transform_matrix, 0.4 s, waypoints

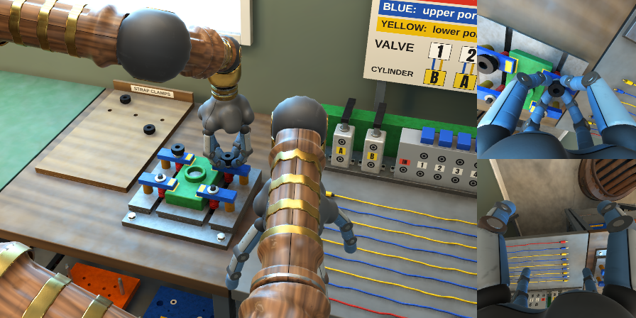R 621 -163 223, 0 0 -100, 0 100 0, 195, tips 0 -110 179, 109 0 179, 0 109 179, -109 0 179. L 660 302 108, 0 1 -100, 88 47 0, 28, tips 0 24 179, 24 -1 178, 0 -24 179, -24 1 178. Base. Camera 328 -757 952, 25 75 -61, 94 -34 -3
right matrix: -1.000 0.000 -0.002 0.621 0.000 1.000 0.001 -0.163 0.002 0.001 -1.000 0.223; gripper: 0.195; thumb: 0.000 -0.110 0.179; index: 0.109 0.000 0.179; middle: 0.000 0.109 0.179; ring: -0.109 0.000 0.179
left matrix: -0.468 0.884 -0.001 0.660 0.884 0.468 0.006 0.302 0.006 0.002 -1.000 0.108; gripper: 0.028; thumb: 0.000 0.024 0.179; index: 0.024 -0.001 0.178; middle: 0.000 -0.024 0.179; ring: -0.024 0.001 0.178
base: 0.000 0.000 0.000

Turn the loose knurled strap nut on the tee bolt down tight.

right matrix: -1.000 0.000 -0.001 0.621 0.000 1.000 0.000 -0.162 0.001 0.000 -1.000 0.223
left matrix: 0.279 0.960 0.003 0.660 0.960 -0.279 0.001 0.302 0.002 0.002 -1.000 0.108; gripper: 0.013; thumb: 0.000 0.005 0.168; index: -0.005 0.000 0.162; middle: 0.001 0.006 0.161; ring: 0.004 0.000 0.162
base: 0.000 0.000 -0.001
